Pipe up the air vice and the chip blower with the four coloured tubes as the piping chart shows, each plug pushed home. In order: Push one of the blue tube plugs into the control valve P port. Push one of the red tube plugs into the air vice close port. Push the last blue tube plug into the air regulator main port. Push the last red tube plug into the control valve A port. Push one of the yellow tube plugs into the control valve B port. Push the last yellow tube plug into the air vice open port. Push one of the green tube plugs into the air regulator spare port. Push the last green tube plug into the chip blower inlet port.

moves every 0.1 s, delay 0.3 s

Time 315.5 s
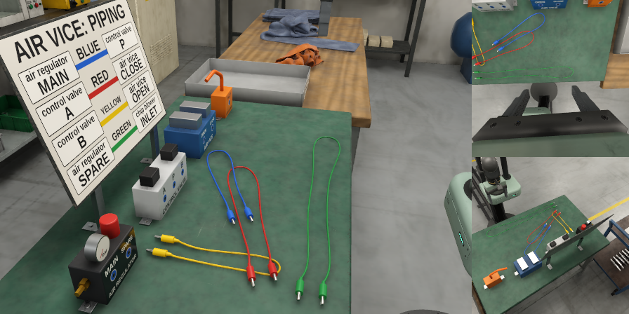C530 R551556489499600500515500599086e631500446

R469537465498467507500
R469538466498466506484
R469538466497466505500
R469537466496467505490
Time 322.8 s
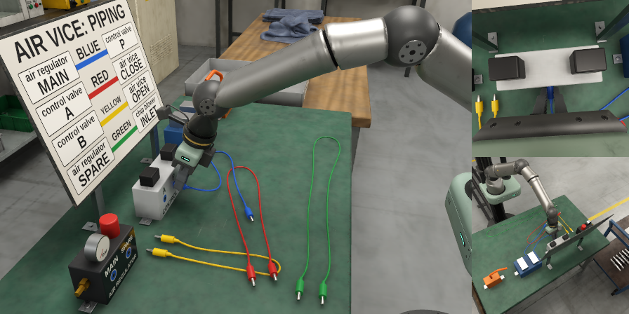C530 R470631443465593510524499597012e573542424

R503499499
hold
hold
R500499500500500501500
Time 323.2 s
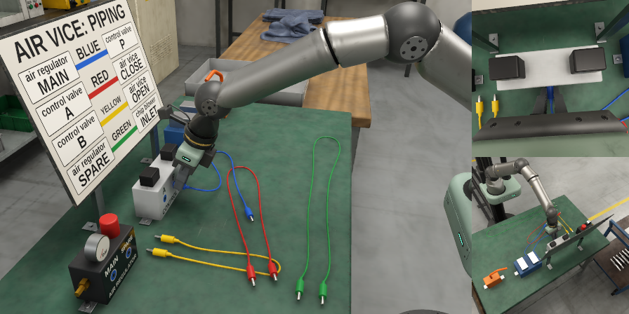C530 R470631443464593509524500597012e573540423

R497499501
R490500502501500502500
R484500504501500503500
R481500504501499504500
hold
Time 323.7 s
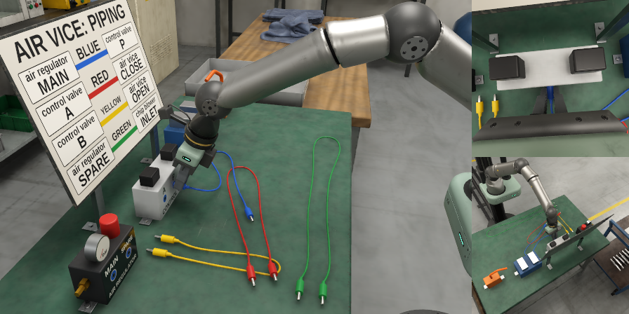C530 R470631443464593509524500597012e573541424

R488500502501500506500
R495500501500500505500
R499499500500500503500
R502499499
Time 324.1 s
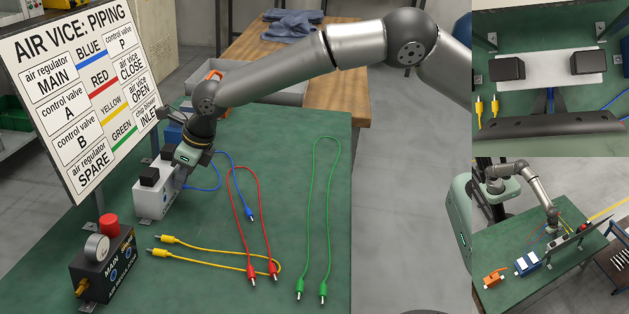C530 R470631443466594509524499597012e572543424

R502499499500500501500
hold
hold
R500500500
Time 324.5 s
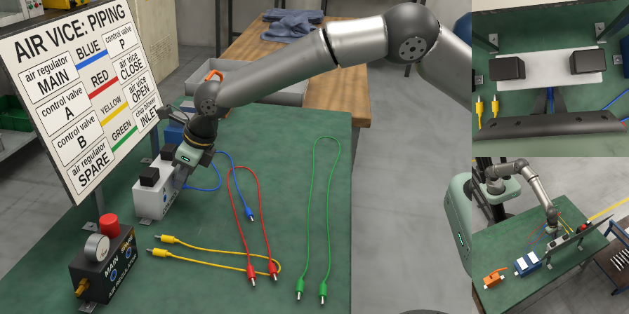C530 R470631443464593509524499597012e573540424

hold
hold
hold
R501500499500500500516
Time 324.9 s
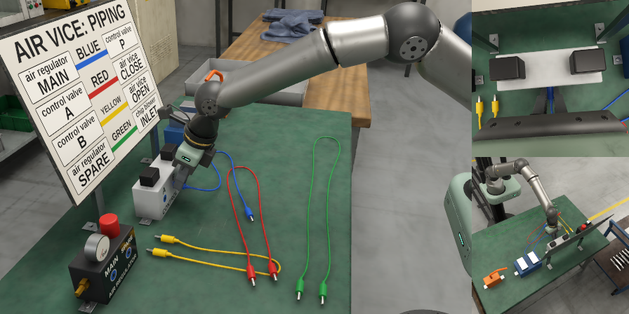C530 R470631443464593509524500597012e573540424

hold
hold
hold
R500499500
R505488498500499500500
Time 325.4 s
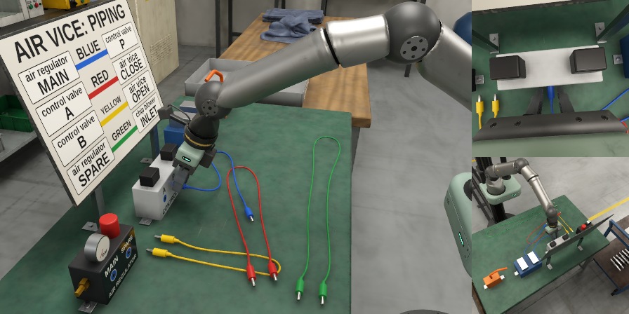C530 R470631442464593509524500597028e574540424

R512475494500498500500
R518471485500487500500
R522477476500473500500
R524484471500466500500
R524491468500464499500
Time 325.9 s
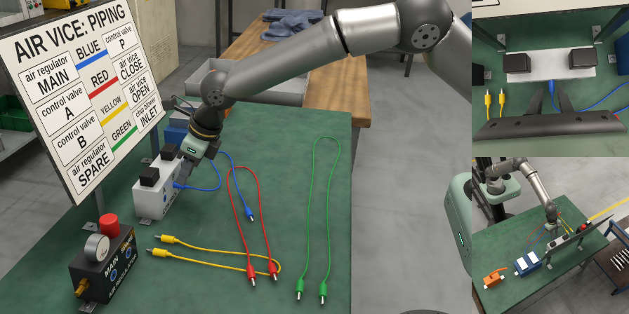C530 R474623440463593508520500598028e577536423

R523497466500464499500
R522501466500465500500
R522502466499464500500
R522502466499464499500
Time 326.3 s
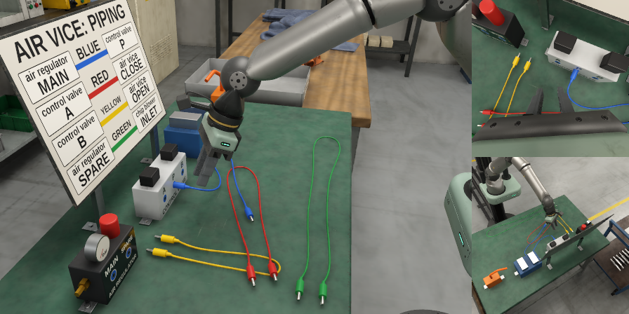C530 R484618427465593489468499595028e586524431

R523502466500465499500
R523502465500464500500
R522503466500464500500
R521504466500465500500e492508498
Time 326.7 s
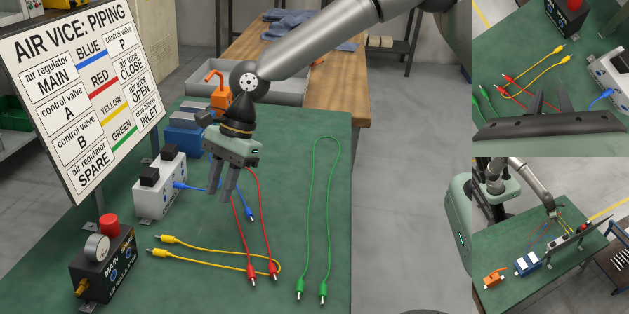C530 R494618412476593472423500564028e588522438

R521508466499465499500e489511495
R520513468500466499500e486514495
R513515477500477500500
R507515486500489500500
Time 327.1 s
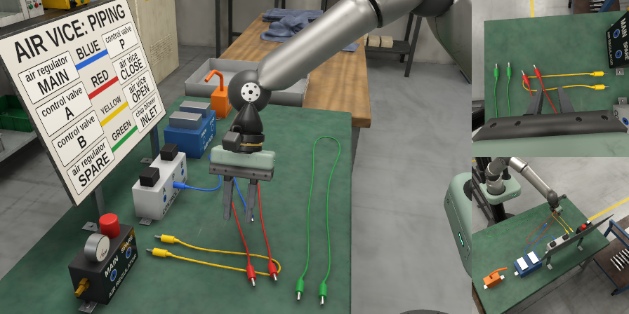C530 R504620396494593463401499514028e586524439

R502511494
R500507497
hold
R500501501500500500500
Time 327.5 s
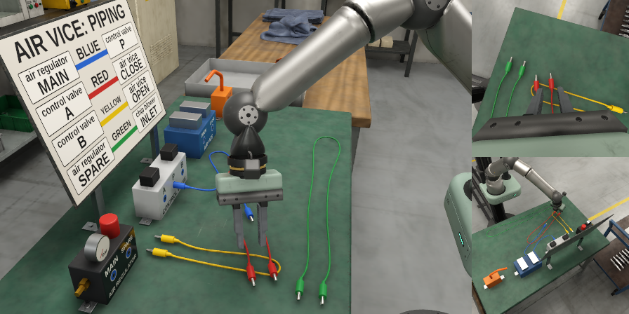C530 R510626387506593464401500484028e581529437

hold
hold
hold
hold
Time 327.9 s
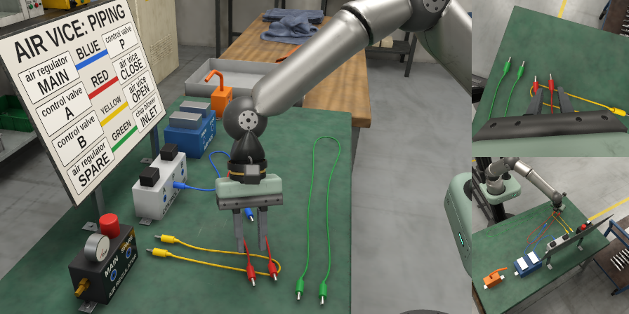C530 R510627387506593464401500484028e580530437

hold
R499500500
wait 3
R500508494503500500491
R499516489505500501500
R499522491505500501500
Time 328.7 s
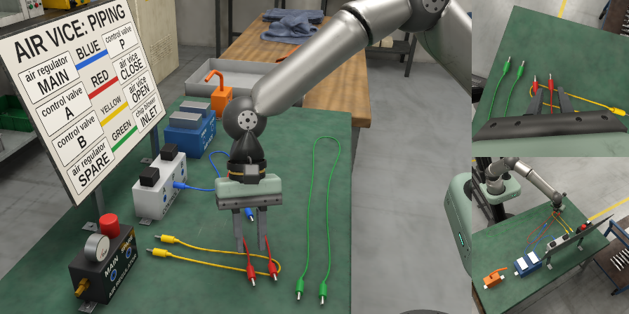C530 R509627387506593464401500484028e580530437

R500522499505500501500
R500517500
R500510499
hold
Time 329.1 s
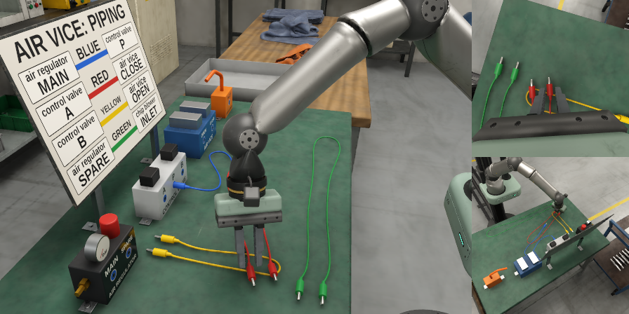C530 R509635384505595470401500484019e578533433

R500501500
R500500500500500500481
hold
hold
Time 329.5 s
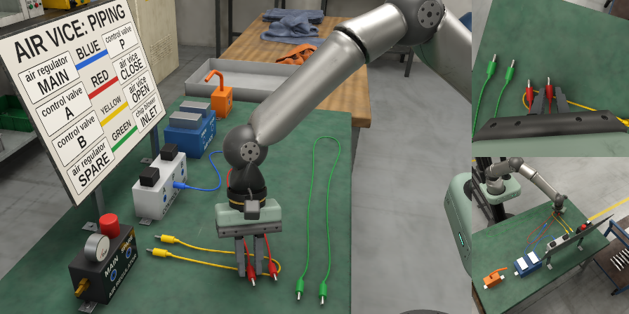C530 R509639384505596471401500484019e577535431

hold
hold
hold
R500484502
